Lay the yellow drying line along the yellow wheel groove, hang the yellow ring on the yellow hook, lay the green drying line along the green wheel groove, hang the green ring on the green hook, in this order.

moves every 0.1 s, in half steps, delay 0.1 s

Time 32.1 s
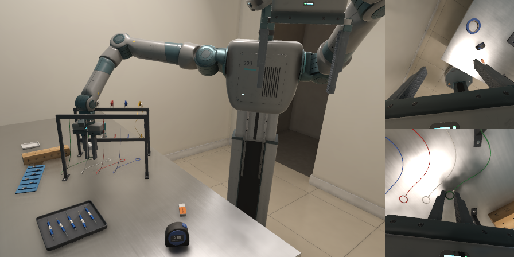C520 R383645545500600500400500509024e414521599 L552526392500600500403500525128e616473447

R502372502
R500362502
R499358504e529446542
R497356510498498500500e531450544
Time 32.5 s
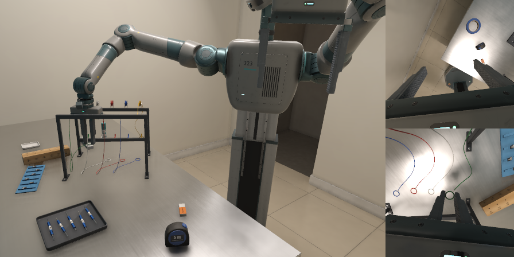C520 R382625545500600500400500509024e418511606 L552526392500600500403500525128e616473447

R496356516494496499500
R493358523490492499500
R492360529488490498500
R490362533486488498500
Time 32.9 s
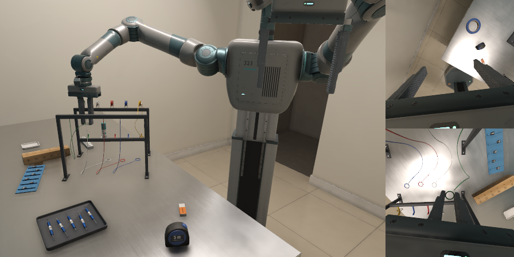C520 R381605547499600498400500507024e425501614 L552526392500600500403500526128e616473447

R489362535486488498500
R489362535484488500500e542476550
R489362537484488500500e539482545
R489364541484486500500e535488541
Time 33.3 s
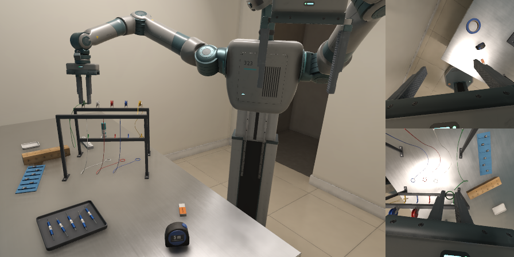C520 R379582552500599490400500501024e433494623 L552526392500600500403500525128e616473447

R488366547486486500500e532488534
R487372557484486500500
R487380571484486500500
R487396589480490497500
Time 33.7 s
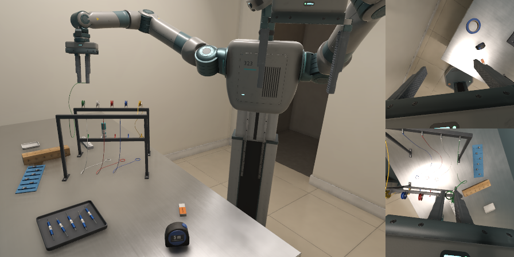C520 R376558561501598480400500492024e439492630 L552526392500600500403500525128e615474447

R487414605476494497500
R485436617474498497500
R486454627474500497500
R485468631476500497500
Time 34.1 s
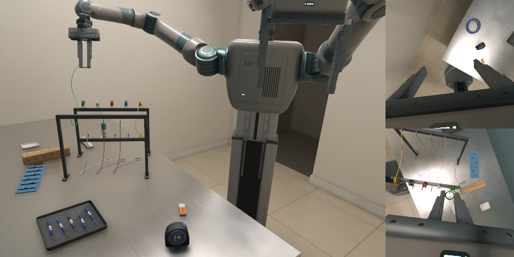C520 R374545577504594466401500488024e446494638 L552526392500600500403500525128e615474447

R487480635476500497500
R489500632476500497500
R491520630478500497500
R495550618480500497500
